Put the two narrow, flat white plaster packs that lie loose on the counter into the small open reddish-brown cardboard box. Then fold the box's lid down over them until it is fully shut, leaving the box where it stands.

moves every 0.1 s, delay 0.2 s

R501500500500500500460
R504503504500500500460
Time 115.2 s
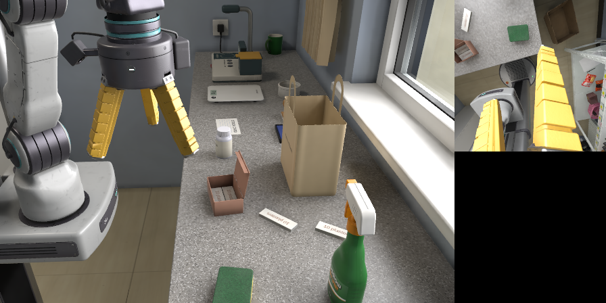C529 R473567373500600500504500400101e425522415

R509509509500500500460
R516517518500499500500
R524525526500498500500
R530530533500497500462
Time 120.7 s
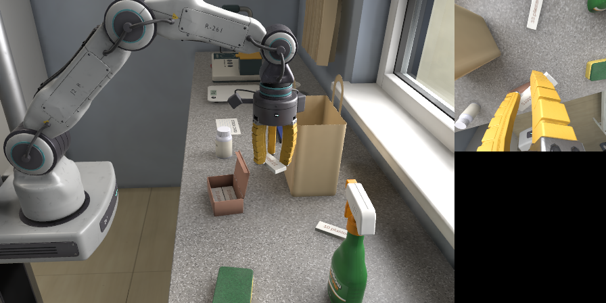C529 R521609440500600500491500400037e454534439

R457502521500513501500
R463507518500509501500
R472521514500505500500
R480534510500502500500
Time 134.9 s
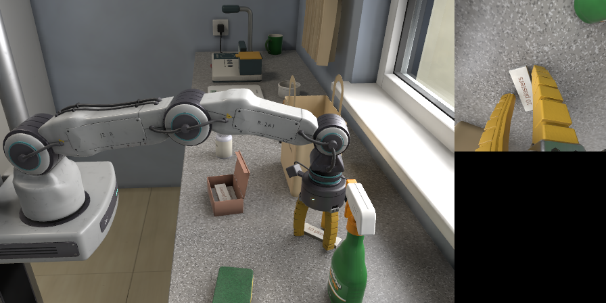C529 R548648419500600500438500421049e482581427

hold
hold
hold
hold
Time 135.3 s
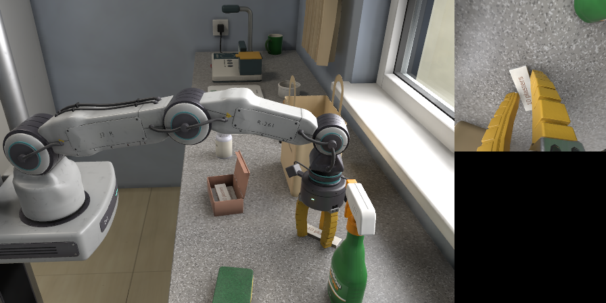C529 R548647420500600500438500421039e482580427

R499492499500499500500
R499481500500496500500
R497466502500485498492
R493456504499473498500
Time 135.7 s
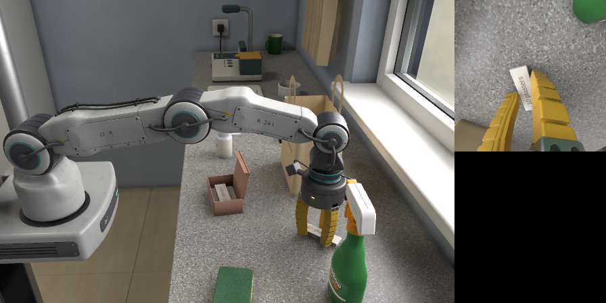C529 R548644419500600500440500420038e482579427

R488454506499465500500
R484459508500461502500
R481466511500459502500
R477471513500459502500
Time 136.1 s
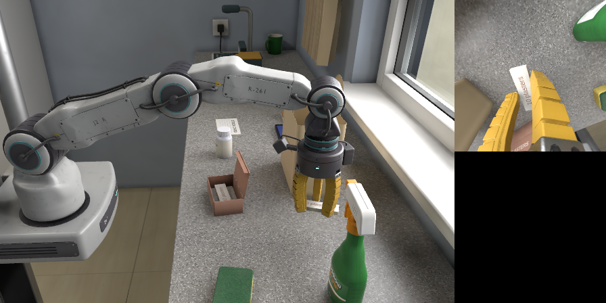C529 R543624423501600500492500400038e477564429

R474476514500459501500
R473481515500459500500
R472485517500459500500
R471489518500459501500
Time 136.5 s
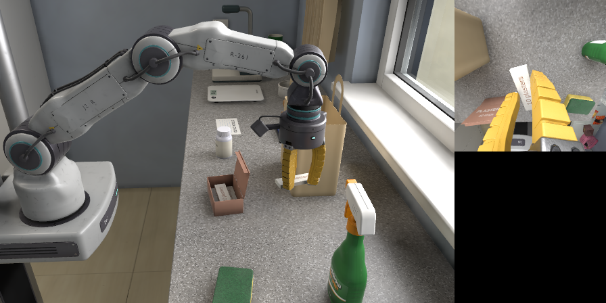C529 R532614429501600500552500414038e467547433

R469492518500458501500
R468495518500458501500
R466497520500459500500
R464499522500460500500
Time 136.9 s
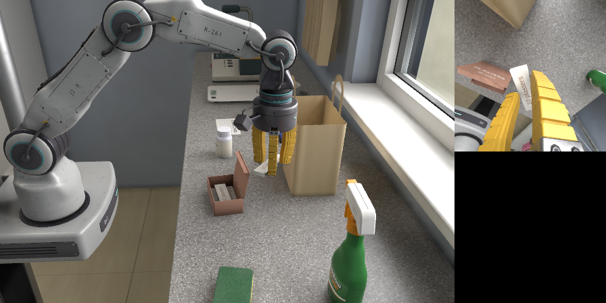C529 R518611437500600500592500461038e455535437

R462500523500462501500
R461503522500466501500
R466512519500477500500
R473523515500488500500
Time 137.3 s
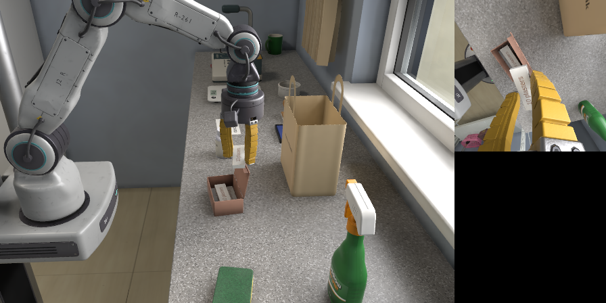C529 R504612446500600500600500509038e442526441

R483533510
R491536505500499501500
R496529502
R499519500
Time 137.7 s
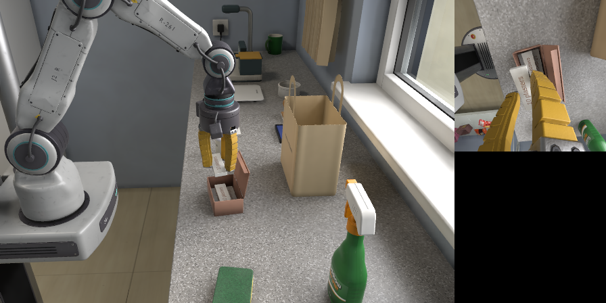C529 R495625451500600500598500520038e441526443

R500509499
R500503499
hold
hold
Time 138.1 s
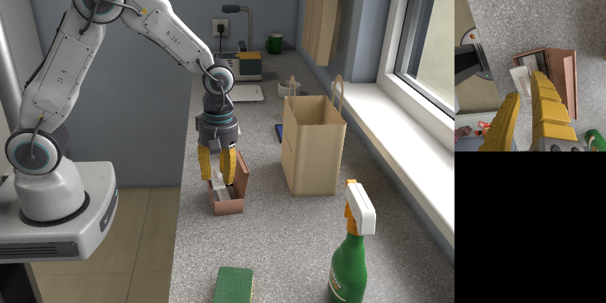C529 R495630451500600500598500520038e444527444

R505504501
R509510502
R510514501
R507515500500500500510
R503512500500500499508
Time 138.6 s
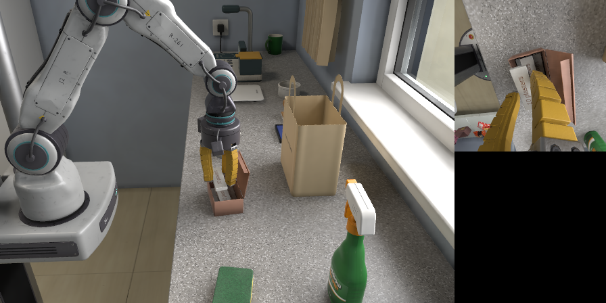C529 R497633452500600500598500520038e447530445

R501509500
R499505499
hold
hold
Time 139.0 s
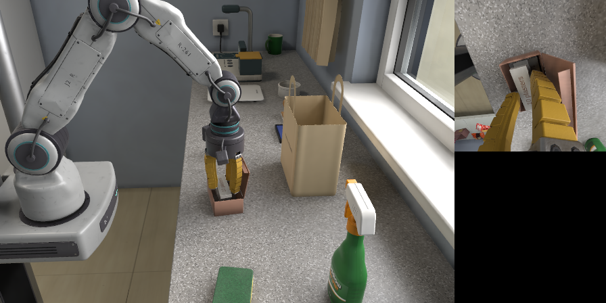C529 R498638452500600500598500520039e450532445

hold
hold
hold
R499490499
R498479499500500500514
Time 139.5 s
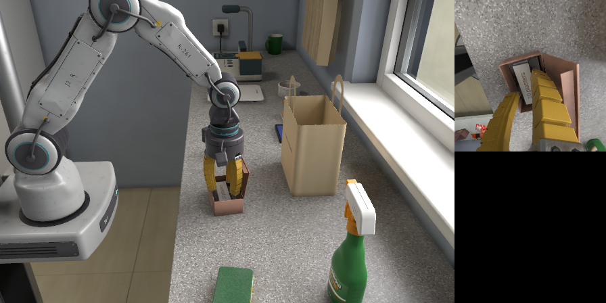C529 R498638452500600500598500520042e450532445

R498469499
R498463500
R501463501
R506468502
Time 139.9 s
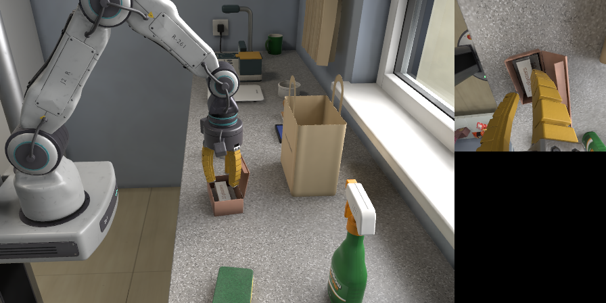C529 R497627452501600500598499520042e443527444

R517480503
R526492505
R528503506
R524509505
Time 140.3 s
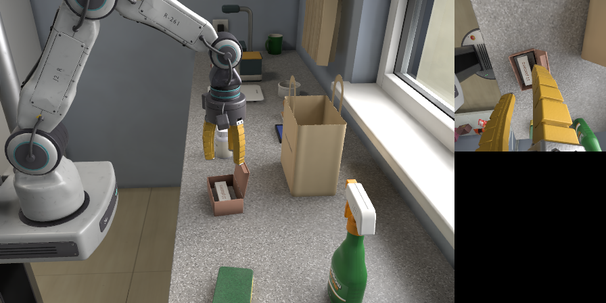C529 R502616454501600500598499520057e444527444

R514517502
R504523500
R493521498
R484513497
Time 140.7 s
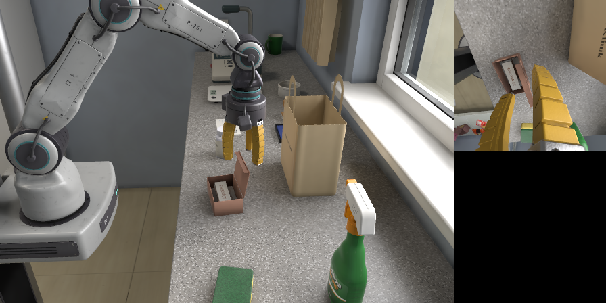C529 R510623456500600500598500520057e451533446

R477505495
R474501494
R475501494
R476504495
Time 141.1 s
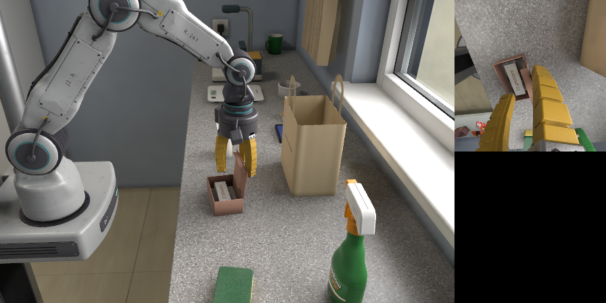C529 R503626454501600500598499520057e446529445

R479508495
R482510496
R486512496
R489512497
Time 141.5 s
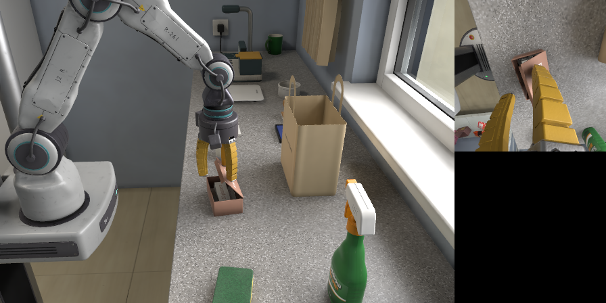C529 R493629452501600500598499520057e441526444

R492512498
R495510498
R497509499
R498507499
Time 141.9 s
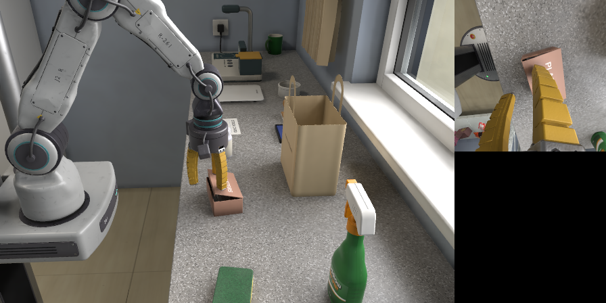C529 R489634451500600500598500520057e442526444

R499504499
hold
hold
R500491499500500500540
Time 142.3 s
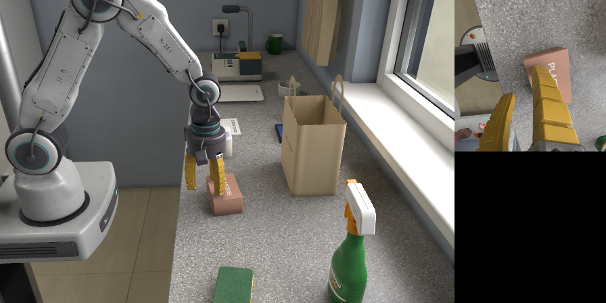C529 R488636451500600500598500520057e443527444

R499479499500500500540
R496465499500500500540
R491456498500500501540
R487455498500500501534
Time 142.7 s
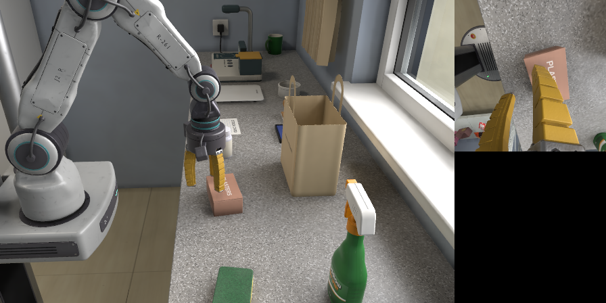C529 R488630451500600500598500520062e437524443

R486461497
R488472497500500500500
R492482498
R496492499
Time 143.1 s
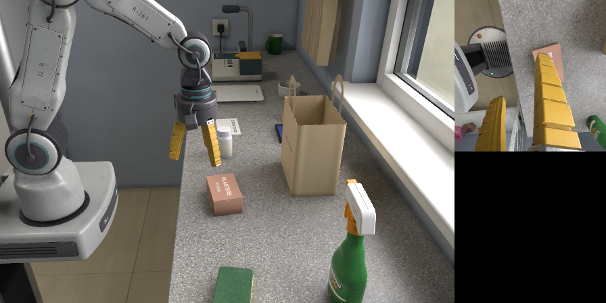C529 R482612450500600500598500520095e424519441

hold
R500500499
hold
hold
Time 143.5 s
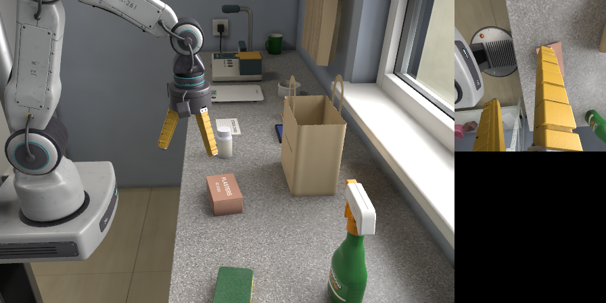C529 R480609450500600500598500520100e422518441

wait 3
R501501500
hold
hold
R501500499
hold
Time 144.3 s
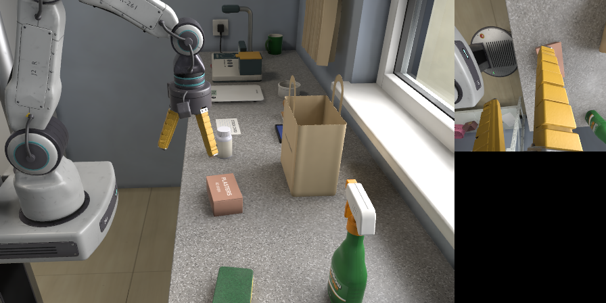C529 R481609450500600500598500520100e422518441

hold
hold
hold
hold
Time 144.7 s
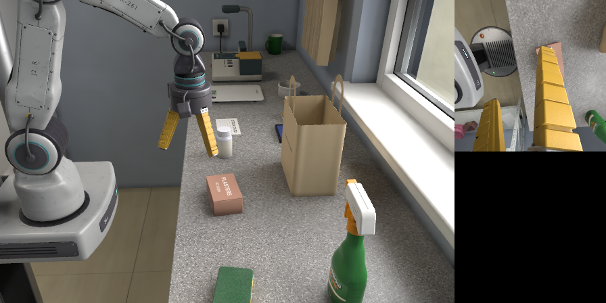C529 R481609450500600500598500520100e422518441

hold
hold
hold
hold
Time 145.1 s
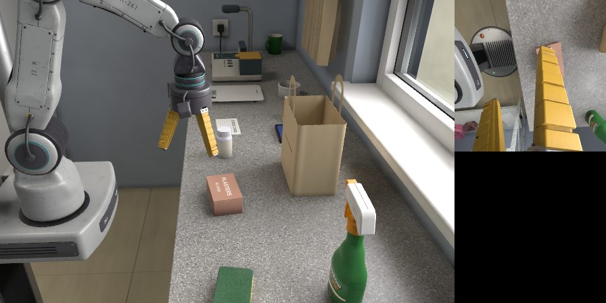C529 R481609450500600500598500520100e422518441

done
